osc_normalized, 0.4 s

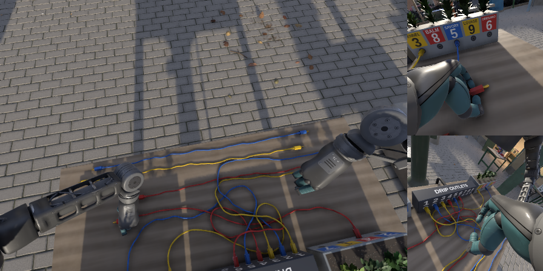R 261 -301 253, 1 0 -100, -43 91 -1, 15, tips 17 26 106, 17 68 108, 6 43 74, -10 40 66. L 278 280 -4, -3 39 -92, 100 6 -1, 10, tips 18 -29 106, 18 -64 108, 7 -43 74, -10 -40 66. Base. Camera 218 -11 793, 39 -8 -92, -19 -98 0

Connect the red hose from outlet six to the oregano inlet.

[0.000, 0.000, 0.000, 0.000, 0.000, 0.000, 0.69, 0.000, 0.000, 0.000, 0.000, 0.000, 0.000, 0.000, 0.000, 0.000, 0.000, 0.000, 0.000, -0.005, -0.005, 0.007, 0.000, 0.000, 0.000, 0.89, -0.005, 0.014, -0.002, 0.000, 0.039, 0.001, 0.000, 0.000, 0.000, 0.000, 0.000, 0.000, 0.000, 0.000, 0.000]
